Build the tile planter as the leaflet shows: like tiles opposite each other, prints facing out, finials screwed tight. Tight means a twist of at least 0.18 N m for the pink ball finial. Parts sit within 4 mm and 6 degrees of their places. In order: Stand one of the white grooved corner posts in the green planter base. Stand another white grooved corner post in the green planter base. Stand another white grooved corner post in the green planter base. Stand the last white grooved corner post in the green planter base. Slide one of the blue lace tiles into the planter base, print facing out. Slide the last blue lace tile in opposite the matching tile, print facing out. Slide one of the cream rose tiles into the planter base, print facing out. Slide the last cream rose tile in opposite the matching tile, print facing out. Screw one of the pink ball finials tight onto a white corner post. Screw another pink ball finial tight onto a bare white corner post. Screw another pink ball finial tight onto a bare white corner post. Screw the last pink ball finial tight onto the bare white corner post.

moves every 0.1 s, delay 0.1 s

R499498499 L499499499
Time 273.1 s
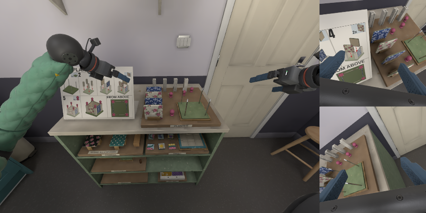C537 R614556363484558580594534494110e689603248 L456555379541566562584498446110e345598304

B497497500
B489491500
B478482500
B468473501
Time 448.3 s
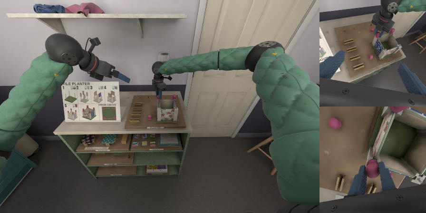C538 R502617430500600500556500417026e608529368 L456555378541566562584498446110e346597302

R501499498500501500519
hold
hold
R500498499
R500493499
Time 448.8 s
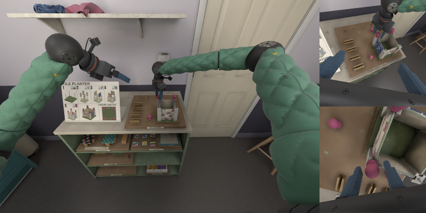C538 R502617430500600500555500417045e608529368 L456555378541566562584498446110e346597302

R500485499
R501476501500497500500
R502469503500493500500
R503474506500489500500
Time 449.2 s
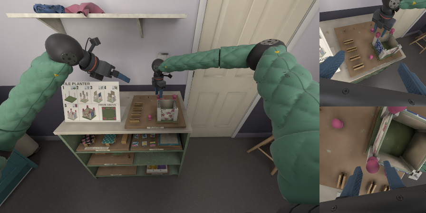C538 R502610430500600500558500419045e609525366 L456555378541566562584498446110e346597302

R504485509500485500500
R504496511500483500500
R504502511500482500500e489508506
R504505511500481500500
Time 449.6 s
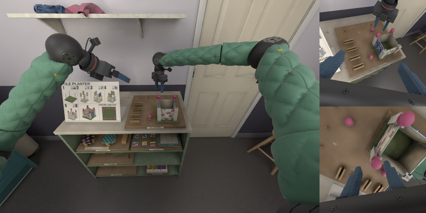C538 R503605435500600499575500434045e608526367 L456555378541566562584498446110e346598303

R504506510501482500500
R504508510501483500500
R504508510500482500500
R504509510500482500500
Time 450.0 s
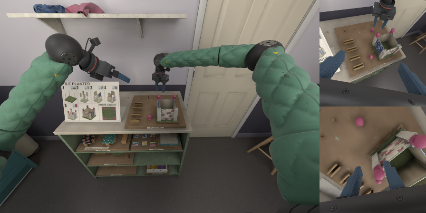C538 R505609440500600500591500458045e607530368 L456555377541566562584498446110e346598302

R505510511500482500500
R504511511500482500500
R504511510501483500500
R504511510501482500500
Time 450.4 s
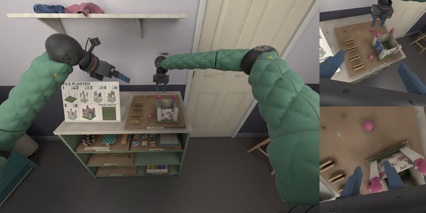C538 R506614445500600499599500485045e606535369 L456555378541566562584498446110e346598302

R505511511500482500500
R504512510500482500500
R504512510500482501500
R504511510500482501500
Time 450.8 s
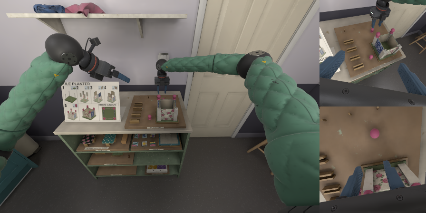C538 R508620450500600499599500513045e604539371 L456555377541566562584498446110e346597302

R504512511501482500500e485513506
R503512511501482500500
R503512511500482500500
R504512510500483500500
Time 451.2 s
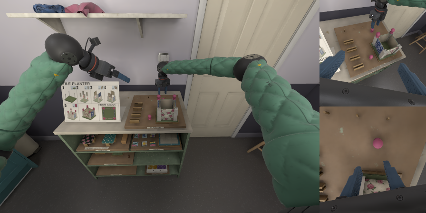C538 R509625456500600500592500540045e601543372 L456555377541566562584498446110e346597302

R505513510501482500500
R505512510501483500500
R504511510500483500500
R503509507500486500500
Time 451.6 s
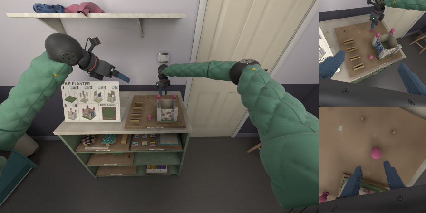C538 R511631461500600500578500563045e599548373 L456555377541566562584498446110e346597302

R502507505500490500500
R501502502501495500500
R501500500
R501498499500500500500
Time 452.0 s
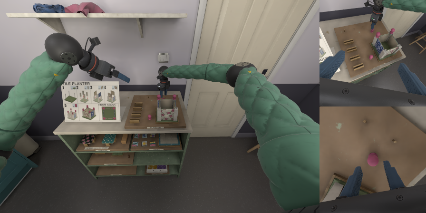C538 R512635463500600500569500572045e598550373 L456555377541566562584498446110e346597302

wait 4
R501498499
hold
hold
hold
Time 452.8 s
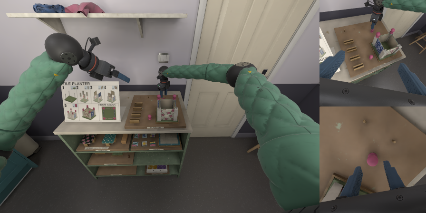C538 R512634463500600500569500572045e598550373 L456555377541566562584498446110e346597302

R501505499
R501513499
R500519498
R500521498
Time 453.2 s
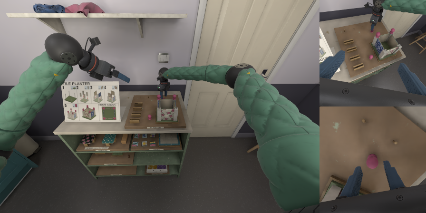C538 R512640463500600500569500572045e598553374 L456555377541566562584498446110e346597302

R501517499
R501512499
hold
hold
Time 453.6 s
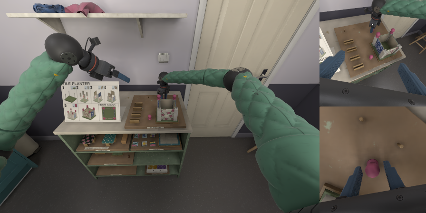C538 R512646463500600500569500572045e597556374 L456555377541566562584498446110e346597302

R501498499
hold
R500499499500500500460
R500498499500500500460
R501498499500500500460
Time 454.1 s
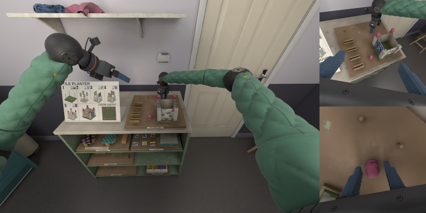C538 R512646463500600500569500572033e597556374 L456555377541566562584498446110e346597302

R501498499500500500473
R500497499
R500489498
R500478498501499500500e492494502
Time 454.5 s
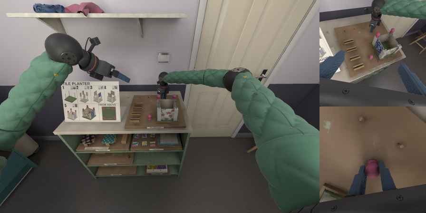C538 R512645463500600499569500572026e597555374 L456555377541566562584498446110e346597302

R500465494501495500500e496485501
R499455489500490500500
R499449486499486500500
R498449483499483500500
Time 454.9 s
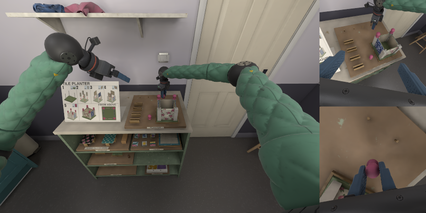C538 R512629460500600500561499579026e601545372 L456555377541566562584498446110e346597302

R497449480500480500500
R497452476500476500500
R496461472499472500500
R496468469499468500500e505490497
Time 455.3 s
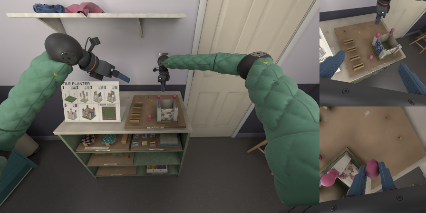C538 R510607449500600500525500597026e608536369 L456555377541566562584498446110e346597303

R496478468499467500500e505493497
R496485467500467500500
R495492467500467500500
R495496468499467500500
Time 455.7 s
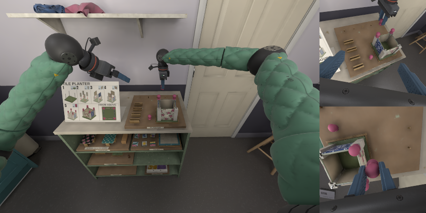C538 R508600437500600501481499598026e614532366 L456555378541566562584498446110e346597303

R496499468499467500500
R496501467499466500500e503506500
R495503466500466500500e502504500
R495505467500467500500
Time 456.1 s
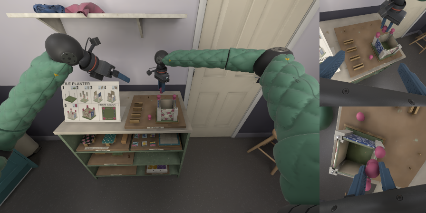C538 R506601423500600500434500575026e619533364 L456555378541566562584498446110e346597302

R496508467499467500500
R496511469499468500500
R496514470500469500500
R496516471500470500500e499510502
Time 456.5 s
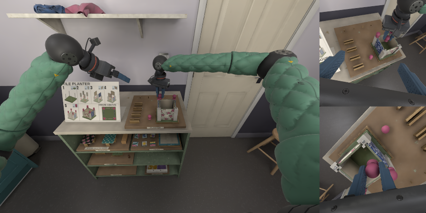C538 R504606408500600500404500529026e622537364 L456555378541566562584498446110e346598303

R497513478500478500500
R498508485499486500500
R499504491499493500500
R499500497500498500500
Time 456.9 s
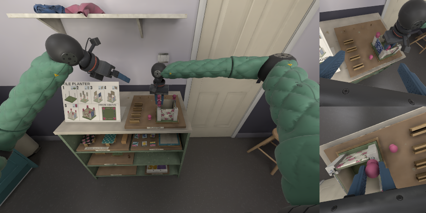C537 R503611401500600500400500505026e622539364 L456555378541566562584498446110e346598303

hold
hold
hold
R501500500
R501503500
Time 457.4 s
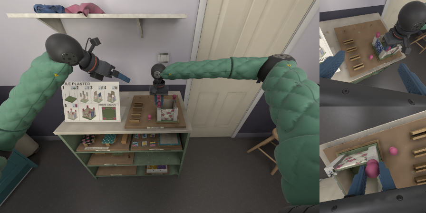C538 R502611401500600500400500504026e622539364 L456555378541566562584498446110e346598303

R500504500
R500504500
R500504499
R500504499
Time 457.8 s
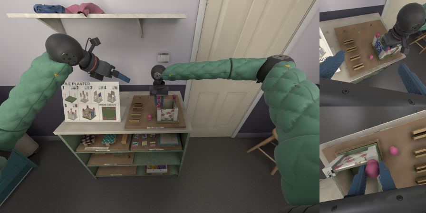C538 R503614402500600500400500504026e622540364 L456555378541566562584498446110e346598303

R500504499
R500506499
R500499499
hold
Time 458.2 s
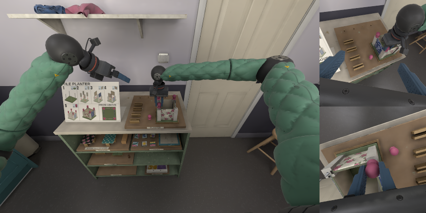C537 R502614402500600500400500504026e622541365 L456555378541566562584498446110e346598303

hold
hold
hold
hold
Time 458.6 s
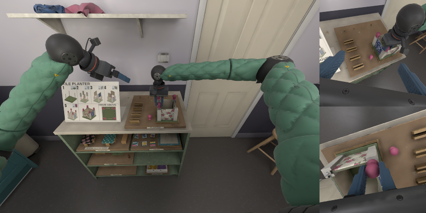C538 R502614402500600500400500504026e622541364 L456555378541566562584498446110e346598303

R500497498
R500496498
R500496498
hold
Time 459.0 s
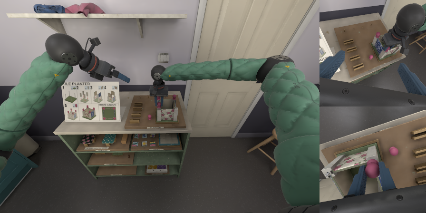C538 R502613401500600500400500504026e622540364 L456555378541566562584498446110e346598303

R501498499
hold
hold
R500500499
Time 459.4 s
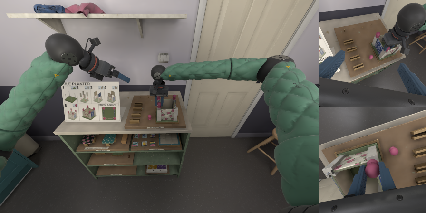C538 R503613401500600500400500504026e622540364 L456555378541566562584498446110e346598303

R500502499
R500503499
R500504499
R501505499
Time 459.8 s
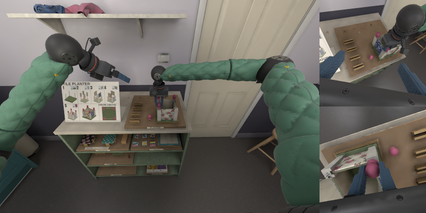C537 R502615402500600500400500504026e622541364 L456555378541566562584498446110e346598303

R501504499
R501502499
R500502499
hold
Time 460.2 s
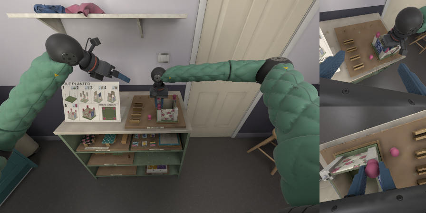C537 R503616402500600500400500504026e622542364 L456555378541566562584498446110e346598303

hold
hold
R501503499500522500500
R501503499500545500500e497503502
R501502500500552500500
